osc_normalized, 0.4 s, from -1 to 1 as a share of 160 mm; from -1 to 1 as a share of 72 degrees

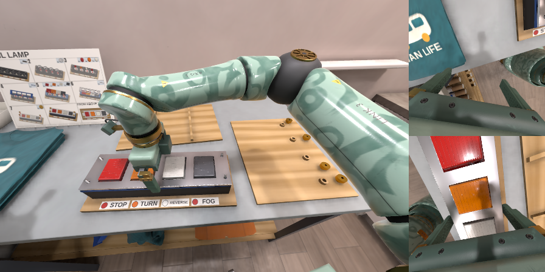R 458 50 858, 0 0 -100, 98 -21 0, 110. L 425 444 940, 0 0 -100, -66 -75 0, 110. Base. Head -14 46. Camera 232 -20 1189, 68 -17 -72, -25 -97 0

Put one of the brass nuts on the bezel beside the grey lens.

[0.024, -0.100, 0.285, -0.002, -0.006, 0.000, -0.27, 0.000, 0.000, 0.000, 0.000, 0.000, 0.000, -1.00, 0.000, 0.000, 0.000, 0.000, 0.000]
